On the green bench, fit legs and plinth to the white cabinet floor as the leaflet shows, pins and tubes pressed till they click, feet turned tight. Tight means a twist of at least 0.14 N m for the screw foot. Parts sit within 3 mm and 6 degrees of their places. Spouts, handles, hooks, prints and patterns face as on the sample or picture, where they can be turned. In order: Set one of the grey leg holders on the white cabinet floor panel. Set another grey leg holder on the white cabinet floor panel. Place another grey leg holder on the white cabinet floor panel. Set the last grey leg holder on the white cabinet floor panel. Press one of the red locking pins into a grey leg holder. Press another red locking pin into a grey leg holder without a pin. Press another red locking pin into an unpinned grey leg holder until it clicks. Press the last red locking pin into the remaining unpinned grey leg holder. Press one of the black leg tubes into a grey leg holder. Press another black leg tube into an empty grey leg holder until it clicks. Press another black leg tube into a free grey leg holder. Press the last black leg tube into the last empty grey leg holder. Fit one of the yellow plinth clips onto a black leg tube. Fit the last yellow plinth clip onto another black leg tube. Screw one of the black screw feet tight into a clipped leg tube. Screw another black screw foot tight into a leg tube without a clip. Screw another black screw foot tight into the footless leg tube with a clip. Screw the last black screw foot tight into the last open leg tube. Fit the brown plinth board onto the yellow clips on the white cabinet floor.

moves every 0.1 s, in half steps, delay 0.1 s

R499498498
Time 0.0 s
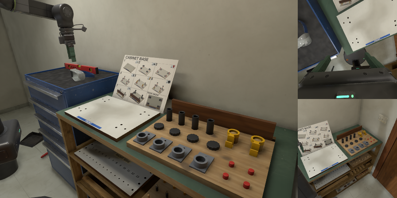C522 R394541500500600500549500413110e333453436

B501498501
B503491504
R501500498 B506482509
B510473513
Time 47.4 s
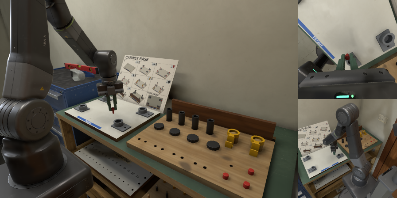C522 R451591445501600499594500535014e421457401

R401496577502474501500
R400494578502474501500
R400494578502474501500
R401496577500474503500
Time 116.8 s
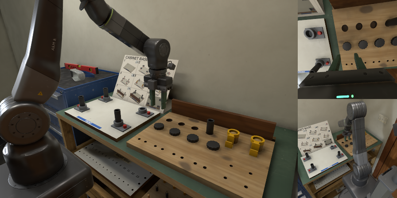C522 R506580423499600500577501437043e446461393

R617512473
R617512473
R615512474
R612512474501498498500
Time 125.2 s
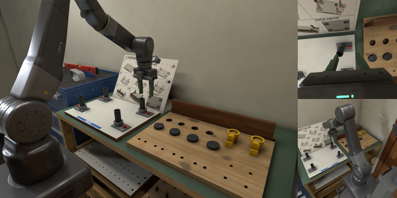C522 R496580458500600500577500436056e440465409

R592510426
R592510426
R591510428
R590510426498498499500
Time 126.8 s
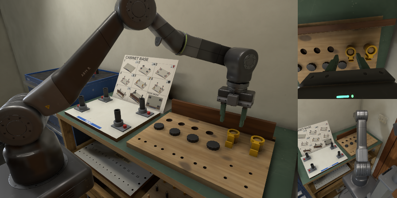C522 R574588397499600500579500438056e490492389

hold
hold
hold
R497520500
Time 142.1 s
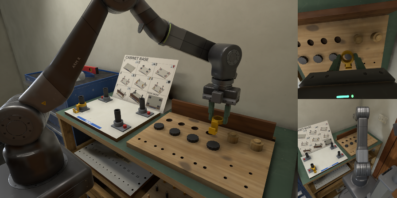C522 R559584396500600500578500437041e479480387

R380488544
R380488544
R380488544
R379488546500502500500
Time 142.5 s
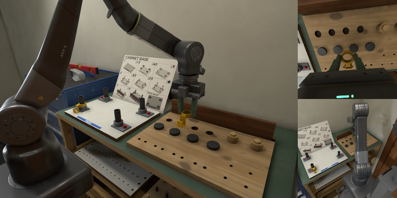C522 R533582406500600500578500437041e461467390

R379488546
R378488543
R380488544
R380488544
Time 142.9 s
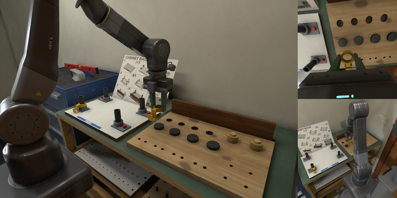C522 R503580417501600500577499436041e442459390

R380488544
R383488544502502501500
R385492543
R392496541
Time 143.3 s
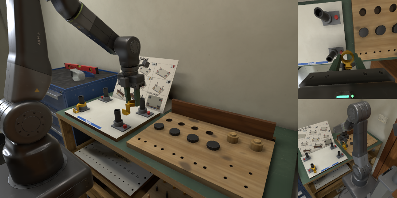C522 R477577427501600500577499436041e426454386

R418504532500500503500
R448510522
R476508510
R493504503
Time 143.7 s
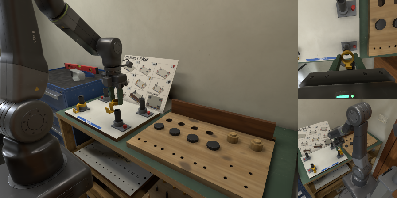C522 R461579433500600500577500436041e419453385

hold
hold
R500498500
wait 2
R501500498
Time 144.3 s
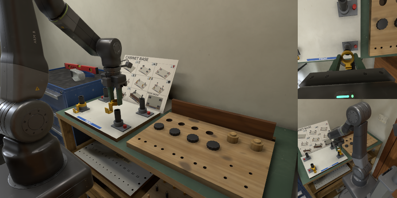C522 R461579433500600500577500436041e419453385

hold
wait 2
R500514500
R500528500
R500530500
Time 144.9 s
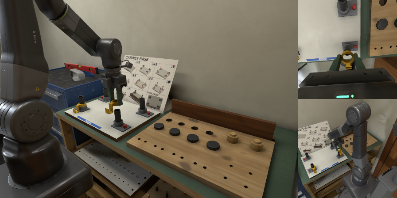C522 R461580433500600500577500436041e419453387

R498524499500502500500
R500518497
R500516497
R500516500
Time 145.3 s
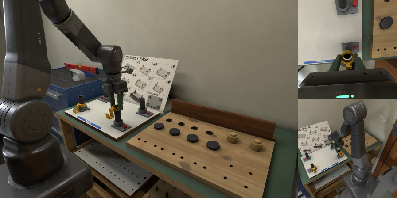C522 R461586433500600500576500435041e422454391

R500514500
R500512500
hold
hold
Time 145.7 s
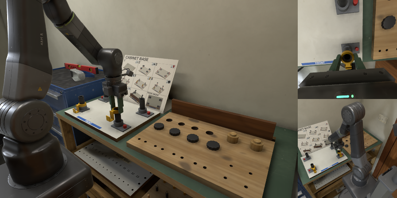C522 R461589433500600500576500435041e423455394

hold
R500516497
R500530497
R500540500
R501544498
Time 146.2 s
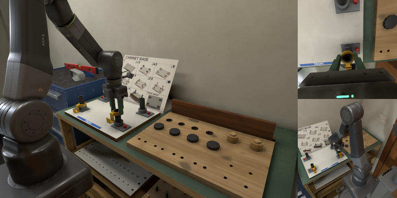C522 R461592433500600500576500435041e424456396

R500542497
R500534497
R500526497
R500520497
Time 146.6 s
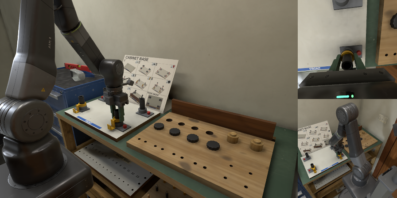C522 R461600433500600500576500435041e428460404

R500516497
hold
hold
R500508497
R500502497500500500515
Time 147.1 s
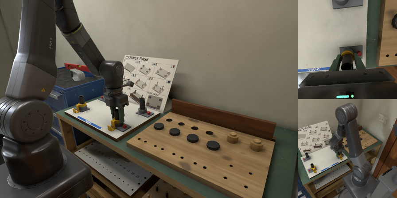C522 R461600433500600500576500435041e429460405

R500500497
hold
hold
hold
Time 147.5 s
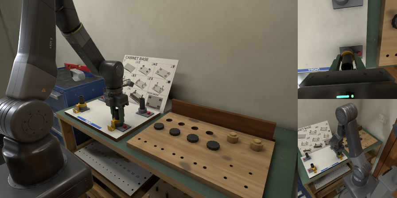C522 R461600433500600500576500435041e428460404

hold
R500496500
R500476500
R500450500
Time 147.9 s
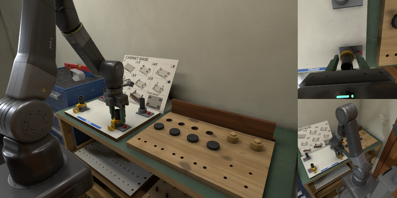C522 R461600433500600500576500435056e428460404

R507416497
R522400494
R561430487500498500500
R600476481
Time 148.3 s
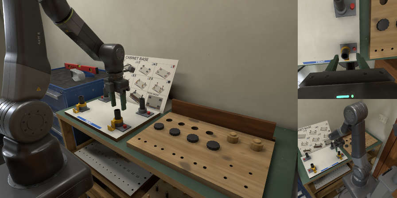C522 R465582432500600501576500435056e422454390

R618520479497496500500
R620546480498496499500
R617556478
R610554478501498498500
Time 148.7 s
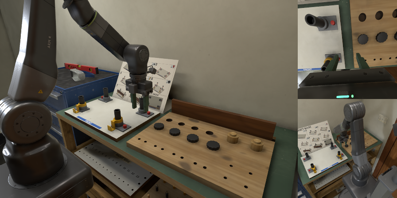C522 R487585428500600500578500437056e435458395

R584544482500496500500
R555530488
R526514494
R507504497500500497500
